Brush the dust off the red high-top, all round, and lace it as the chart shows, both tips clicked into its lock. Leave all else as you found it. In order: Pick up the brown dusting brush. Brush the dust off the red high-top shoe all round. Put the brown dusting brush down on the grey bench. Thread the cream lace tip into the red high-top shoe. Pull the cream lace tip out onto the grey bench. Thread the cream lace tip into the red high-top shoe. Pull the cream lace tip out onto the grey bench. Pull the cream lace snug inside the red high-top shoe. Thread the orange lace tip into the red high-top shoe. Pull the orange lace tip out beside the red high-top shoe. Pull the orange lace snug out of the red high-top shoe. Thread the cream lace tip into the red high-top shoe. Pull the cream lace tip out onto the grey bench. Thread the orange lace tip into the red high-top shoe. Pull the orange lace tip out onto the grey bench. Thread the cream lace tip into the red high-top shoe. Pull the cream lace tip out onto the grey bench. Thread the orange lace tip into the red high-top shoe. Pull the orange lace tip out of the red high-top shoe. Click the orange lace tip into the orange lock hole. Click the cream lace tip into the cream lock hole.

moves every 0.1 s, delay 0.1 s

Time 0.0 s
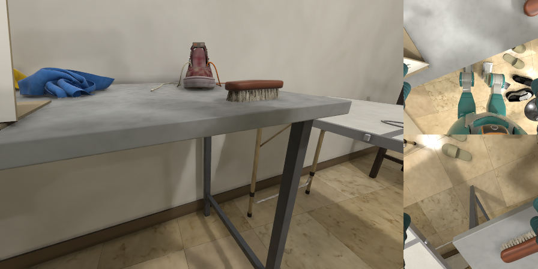C520 R560472298500600499400500504126t500425646i512574647m488574647e625427264 L481453315500600501600500497126t500575645i512426647m488426647e412414293 E502520

hold
R500498500 L500498500
R500493500e501501504 L500493499e501503506
R500487499e501498505 L500487499e502501508
R500482500e500493505 L500482500501500500500e502496507
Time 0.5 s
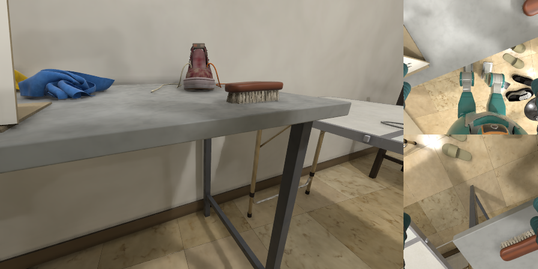C520 R560471298500600500400500504126t500425646i512574647m488574647e625429264 L481452314500600501600500496126t500575645i512426647m488426647e412416294 E502520

R500477500501500500500e499489505 L500477500e504491505
R500474500e499487504 L500473499e505488504
R500476499e499485503 L500476499e504486502
R500477500e498483502 L500477500e503484501
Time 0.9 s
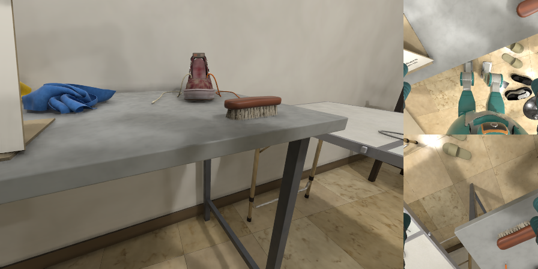C520 R560469297500600500400500504126t500425646i512574647m488574647e625432265 L481450313500600502600500497126t500575645i512426647m488426647e414420295 E502520

R500477500e498482501 L500477500e502482500
R500478500e499481500 L500478499501500500500e502481499
R500476499501500500500e499479499 L500476499e502480497
R500477499e499479498 L500477499e502479497
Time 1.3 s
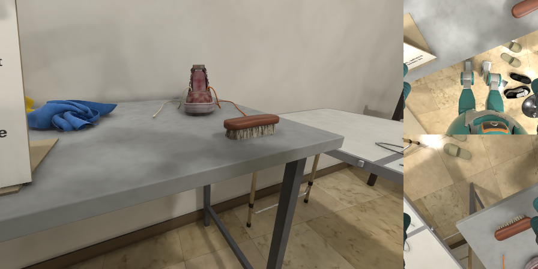C520 R560469296500600500400500504126t500425646i512574647m488574647e624434265 L481450312500600502600500497126t500575645i512426647m488426647e415422294 E502520

R500477499e498478498 L500476499e502479496
R500475500e498477497 L500475499e503477495
R500476500e498476496 L500476500e502477493
R500477499e497478495 L500477500501500500500e501477492
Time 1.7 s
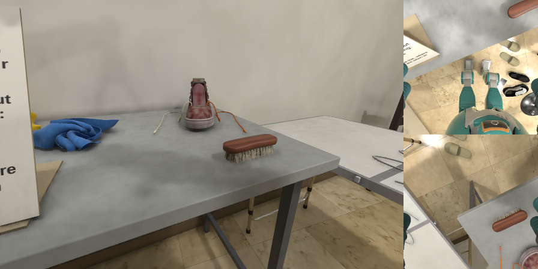C520 R560470294500600501400500504126t500425646i512574647m488574647e623436262 L481450310500600502600500497126t500575645i512426647m488426647e416424290 E502520

R500479499e497479495 L500479500e502479492
R500480500e497481495 L500480499e503480491
R500483500e497485495 L500484500e503483491
R500486501e496486495 L501487501499500500500e504485490
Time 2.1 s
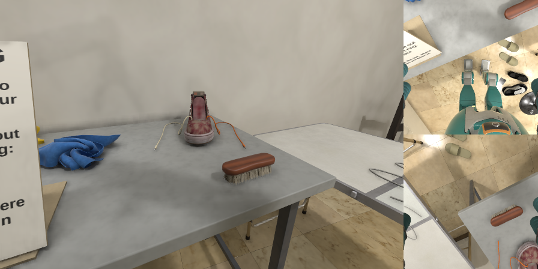C520 R560472292500600501400499504126t500425646i512574647m488574647e622440258 L481453308500600503600500497126t500575645i512426647m488426647e417428285 E502520

R500489501500500500500e495486492 L501489502e504484487
R501496502499500500500e495496497 L500497503498500500500e504493492
R501503502498500500500e497505503 L500503504e503503499
L500506504
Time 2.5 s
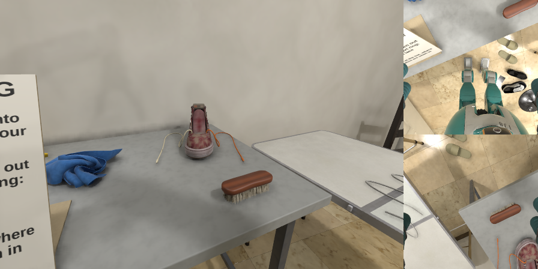C520 R560480292500600500400500503126t500425646i512574647m488574647e620446255 L481461308500600501600500497126t500575645i512426647m488426647e418433280 E502520

L500499501
hold
hold
E503500
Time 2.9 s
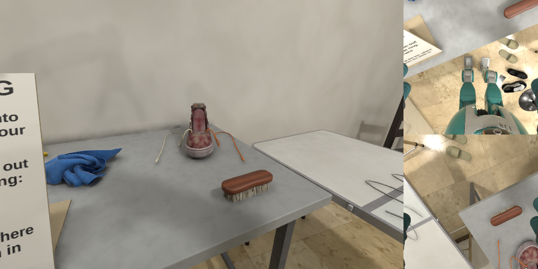C520 R560480292500600499400500503126t500425646i512574647m488574647e620447256 L481461309500600501600500497126t500575645i512426647m488426647e419434281 E502520

E520500
E551500
R499499500 E585499
E612499
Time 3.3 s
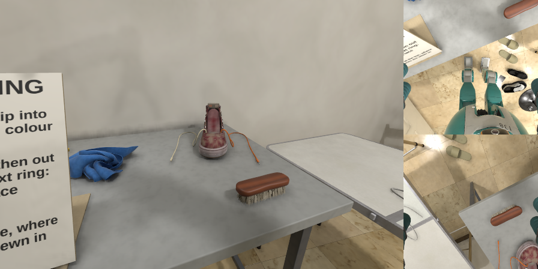C520 R567480285499600499401500515126t500425646i512574647m488574647e622447242 L491461311500600501599500485126t500575645i512426647m488426647e425434290 E509520

R500499500 E623499
E617499
E594499
E559499
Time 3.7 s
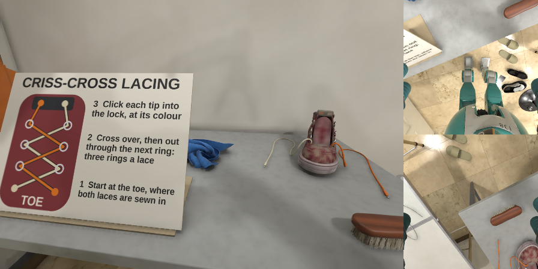C520 R586480246499600500421500561126t500425646i512574647m488574647e615448182 L532461306501600500580500439126t500575645i512426647m488426647e465434319 E537520

hold
hold
hold
hold
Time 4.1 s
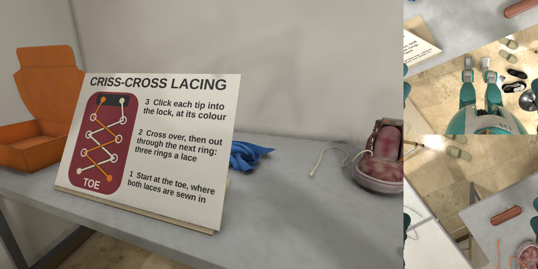C520 R588480234499600500430500572126t500425646i512574647m488574647e607448166 L543461300501600500570500428126t500575645i512426647m488426647e479434323 E546520

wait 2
E498500
E483500
E455500
E421500
E390500
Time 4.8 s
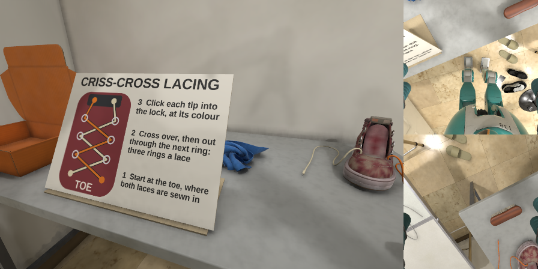C520 R588480237499600500428500569126t500425646i512574647m488574647e609448169 L541461302501600500572500431126t500575645i512426647m488426647e476434323 E544520

E369500
E364500
E372500
E395500
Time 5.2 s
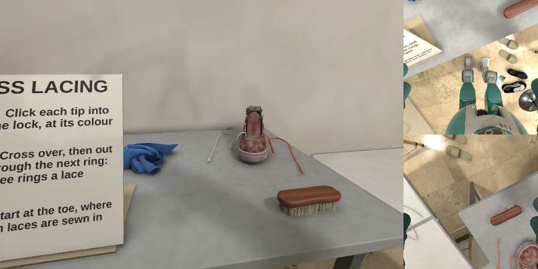C520 R575480274499600499405500530126t500425646i512574647m488574647e623447223 L504461311501600501595500470126t500575645i512426647m488426647e436434301 E518520

E429500
hold
hold
hold
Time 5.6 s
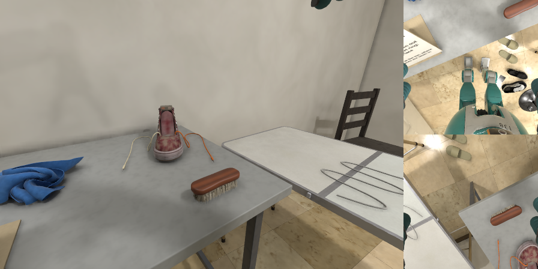C520 R547480301500600499401500486126t500425646i512574647m488574647e613447276 L467461304500600501599500514126t500575645i512426647m488426647e411434266 E492520

hold
hold
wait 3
L501501499499500499500
L503502498498501498500
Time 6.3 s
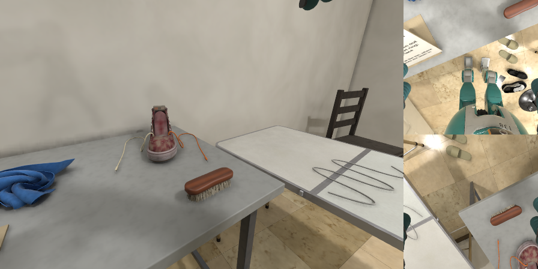C520 R546480302500600499401500484126t500425646i512574647m488574647e612448278 L466461303500600501599500516126t500575645i512426647m488426647e410434264 E491520

L505503496498502497500
L507504494497502495500e497501499
L508505493495502493500e495501498
L510505491494503492500e495502498
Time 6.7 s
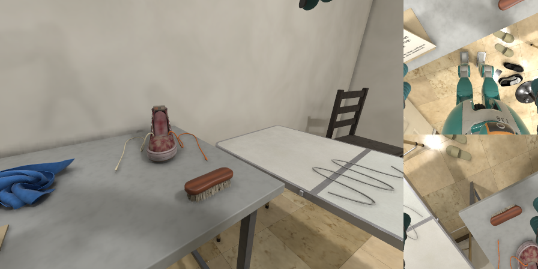C520 R546480302500600499401500484126t500425646i512574647m488574647e612447278 L468462301506600497599494513126t500575645i512426647m488426647e409435264 E491520

L512505489494504491500e495504498
L514504487493504489500e494504498
L516504485491503487500e493505498
L517505483490502486500e492507499
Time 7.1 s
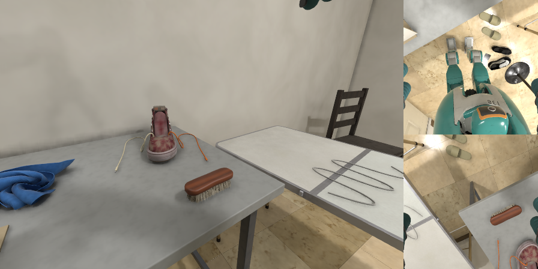C520 R546480302500600499401500484126t500425646i512574647m488574647e612447278 L474465296520597486598481509126t500575645i512426647m488426647e407436264 E491520

L518500482490502485500e491506497
L519498481488502483500e491507497
L520495480487501482500e491507496
L520492480486500481500e490508496
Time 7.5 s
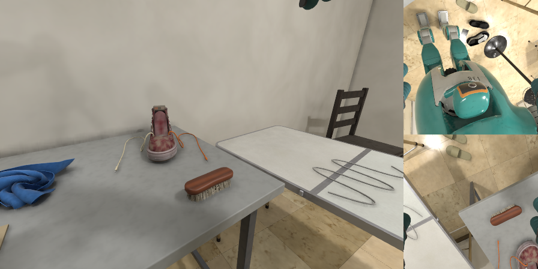C520 R546480302500600499401500484126t500425646i512574647m488574647e612448278 L483464288541586470591461511126t500575645i512426647m488426647e404439263 E491520

L520488481485499480500e489509496
L519484483483497479500e488510496
L518479485482495478500e488509494
L517476489482493478500e488509493
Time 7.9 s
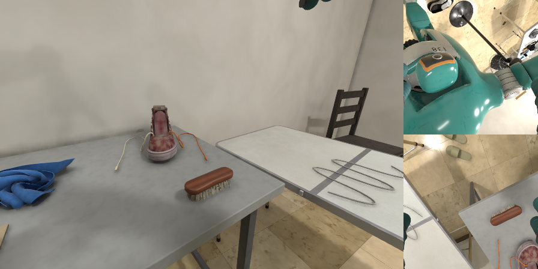C520 R546480302500600499401500484126t500425646i512574647m488574647e612447279 L492458279564561454576440525126t500575645i512426647m488426647e399442261 E491520

L515473495480491478500e488509493
L513471501478489478500e487510493
L510470509477486479500e487510492
L508470517477483480500e488509492
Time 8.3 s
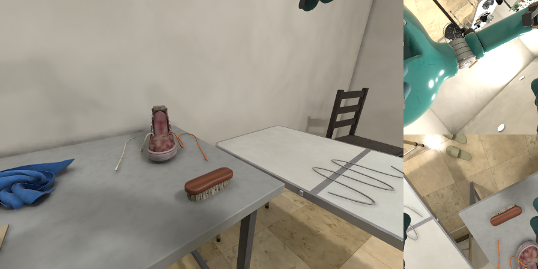C520 R546480302500600499401500484126t500425646i512574647m488574647e612448278 L499445278585523453548431554126t500575645i512426647m488426647e394446258 E491520

L507473526475480482500e488508491
L508482534475477485500e491506493
L510491537478476491500e493502494
L513503535482476497500e497498496
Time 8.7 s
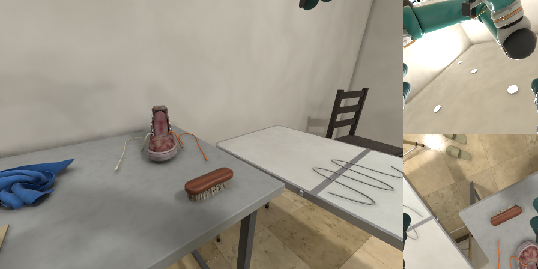C520 R546480302500600499401500484126t500425646i512574647m488574647e612448278 L503434291597488480512449585126t500575645i512426647m488426647e389448255 E491520

L514511532486477502500e500495498
L515516527490478507500e502491499
L515521523494479510500e505489501
L514522519498479512500
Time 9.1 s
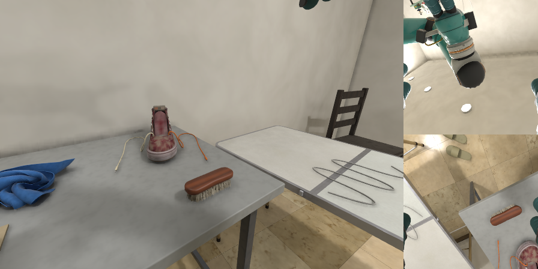C520 R546480302500600499401500484126t500425646i512574647m488574647e612447279 L509439305599492515483466592126t500575645i512426647m488426647e389446254 E491520

L511521516501479514500
L506520515502479514500
L501517514503480514500
L496515514504480513500
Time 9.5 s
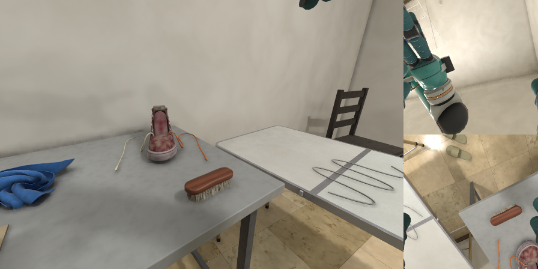C520 R546480302500600499401500484126t500425646i512574647m488574647e612447278 L512449312589509544463460584126t500575645i512426647m488426647e392441255 E491520

L491512515505479513500
L485510516504478513500e509486501
L478507518503477513500e509488501
L472507520501476513500e508491502
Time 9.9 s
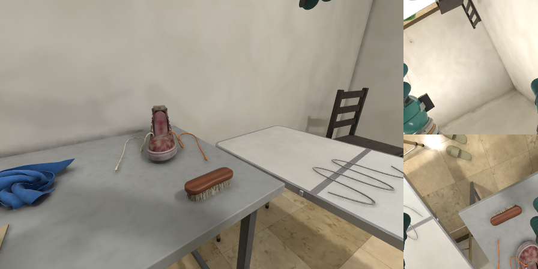C520 R546480302500600499401500484126t500425646i512574647m488574647e612447278 L507454320569521570448447567126t500575645i512426647m488426647e396435255 E491520

L467509520497476513500e508493503
L462513519493476514500e507496504
L459517515488477515500e505498504
L460519508484480515500e505501505
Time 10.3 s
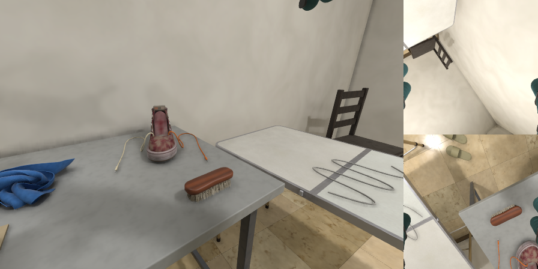C520 R546480302500600499401500484126t500425646i512574647m488574647e612448279 L491459328536536586440439551126t500575645i512426647m488426647e399432256 E491520

L465521500481485513500e504504505
L470522494478489512500e503505505
L475521488477493511500e503505505
L480520484477496510500e503505505
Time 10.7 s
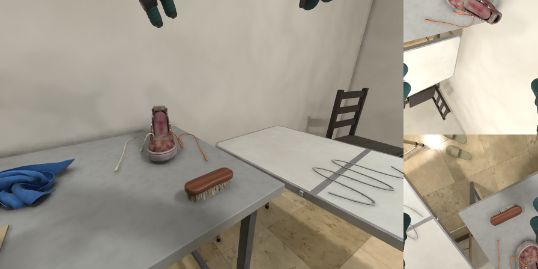C520 R546480302500600499401500484126t500425646i512574647m488574647e612448278 L476469327509564576441442556126t500575645i512426647m488426647e400434258 E491520

L484516481478498508500e503505505
L488512478478501507500e502504504
L490511476478503506500e502505504
L492507475480504505500e502505504
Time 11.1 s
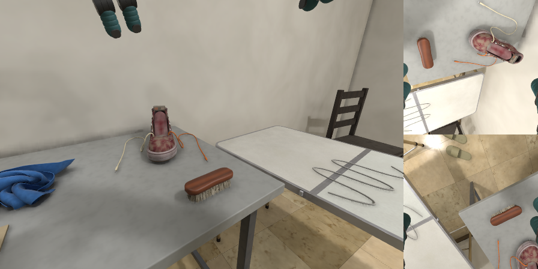C520 R546480302500600499401500484126t500425646i512574647m488574647e612447278 L469476318500586551446457573126t500575645i512426647m488426647e401436259 E491520

L494505476481505504500e501504503
L495504477482506503500e501504503
L496500478484506502500e501503502
L497499480485506501500e501503502
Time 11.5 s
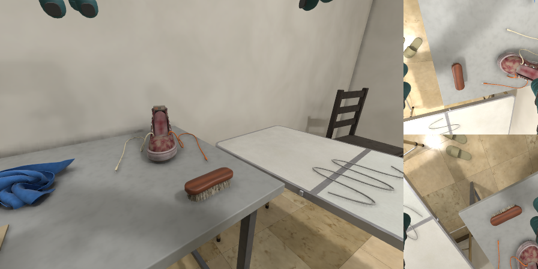C520 R546480302500600499401500484126t500425646i512574647m488574647e612448278 L467478307498597526455476586126t500575645i512426647m488426647e402438261 E491520

L497499482487506500500e501504503
L497498485489506500500
L498497487490505500500
L499497489492505500500
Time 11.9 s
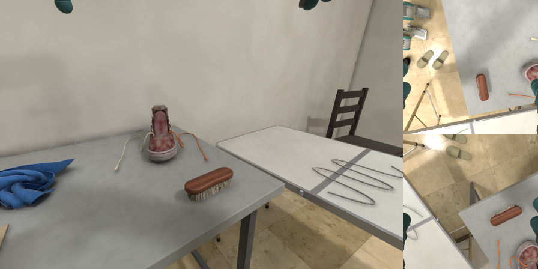C520 R546480302500600499401500484126t500425646i512574647m488574647e612447279 L466478300499600510462491592126t500575645i512426647m488426647e402439262 E491520

L499498492494504500500
L499499495496502500500
L500499497498501500500
hold
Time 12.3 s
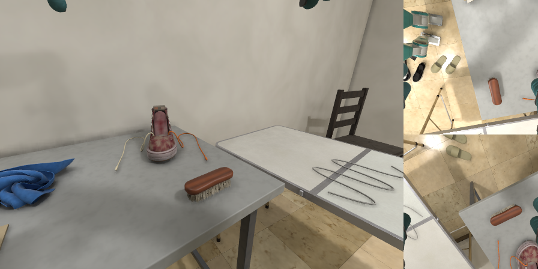C520 R546480302500600499401500484126t500425646i512574647m488574647e612447279 L465476296500600500467500595126t500575645i512426647m488426647e402439262 E491520

hold
hold
B504499503
B513497510
B527494519
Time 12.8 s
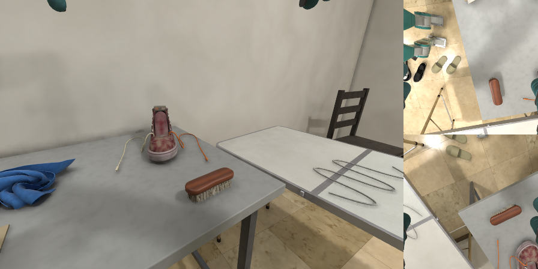C520 R546480302500600500401500484126t500425646i512574647m488574647e612448278 L465476296500600500468500595126t500575645i512426647m488426647e402439262 E491520

B540492529
B550490536
B557489541
B562488544
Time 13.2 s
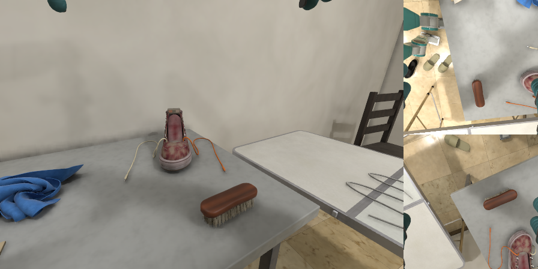C520 R546480302500600499401500484126t500425646i512574647m488574647e613447274 L465477296500600500468500595126t500575645i512426647m488426647e403439260 E491520

B562489545
B559489543
B553490539
B544491533
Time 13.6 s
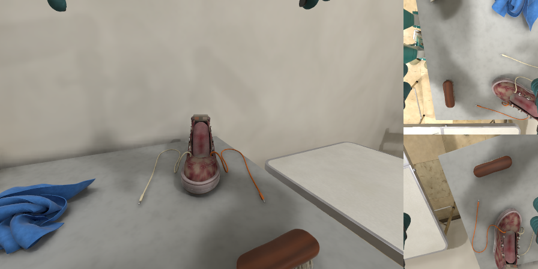C520 R546480302500600499401500484126t500425646i512574647m488574647e613447273 L465477296500600500468500595126t500575645i512426647m488426647e403439260 E491520

B533493525
B521496515
B508498506
hold
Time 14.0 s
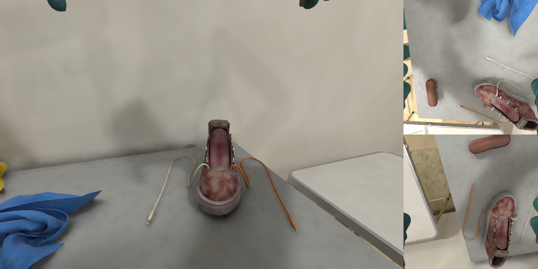C520 R546480302500600499401500484126t500425646i512574647m488574647e612447277 L465476296500600500468500595126t500575645i512426647m488426647e402439261 E491520

hold
hold
hold
hold
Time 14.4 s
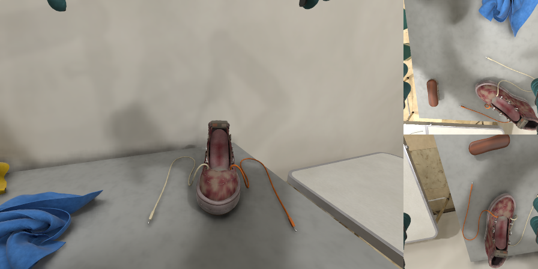C520 R546480302500600500401500484126t500425646i512574647m488574647e612447279 L465476296500600500468500595126t500575645i512426647m488426647e402439262 E491520

hold
hold
hold
hold
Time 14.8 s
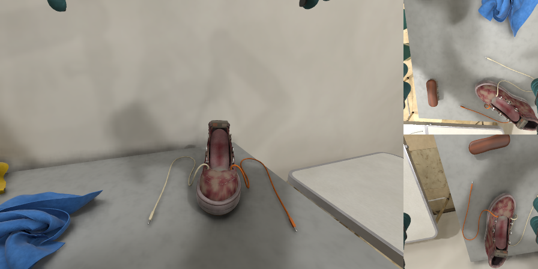C520 R546480302500600499401500484126t500425646i512574647m488574647e612447279 L465476296500600500468500595126t500575645i512426647m488426647e402439262 E491520

R496505508500495500500t500505500i500495500m500495500e497499502
R491510516501489501500t500512500i500488500m500488500e494497504
R484517527503483502500t500511500i500489500m500489500e489497507
R480523535503478502500t500510499i500490499m500490499e484504513
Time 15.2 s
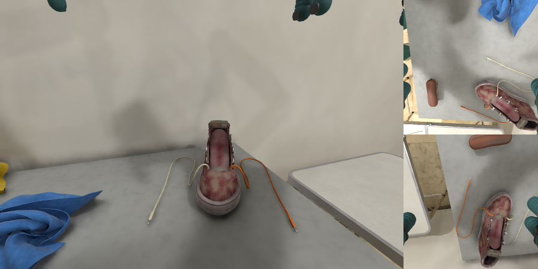C520 R543483307499600500403499474114t500434646i512565647m488565647e611447279 L465476296500600500468500595126t500575645i512426647m488426647e402439262 E491520

R478525540504474502500t500507499i500489499m500489499
R477527541504473501500t500506500i500489500m500489500
R477526541505473501500t500506500i500488500m500488500
R477526540505473501500t500506500i500487500m500487500
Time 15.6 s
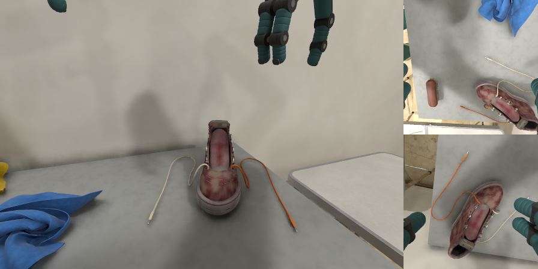C520 R534494324496600504420499440092t500443646i512552647m488552647e602451286 L465476296500600500468500595126t500575645i512426647m488426647e402439262 E491520

R477527541506473501500t500508500i500488500m500488500
R477526541506474501500t500508500i500488500m500488500
R477527541506474500500t500509500i500488500m500488500
R477527541506474500500t500509500i500488500m500488500
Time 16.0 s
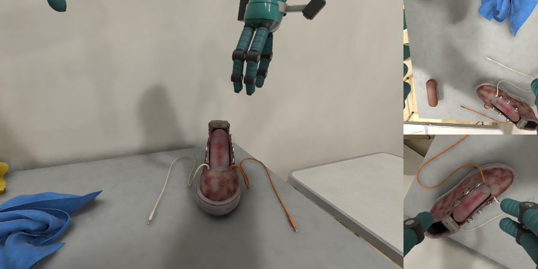C520 R524505341492599508449503414069t500452646i512537647m488537647e591459293 L465476296500600500468500595126t500575645i512426647m488426647e402439262 E491520

R477527541507473500500t500509500i500495500m500495500
R478525538507475500500t500511500i500495500m500495500
R482519530505480499500t500512500i500496500m500496500
R488513521504486499500t500508500i500499500m500499500
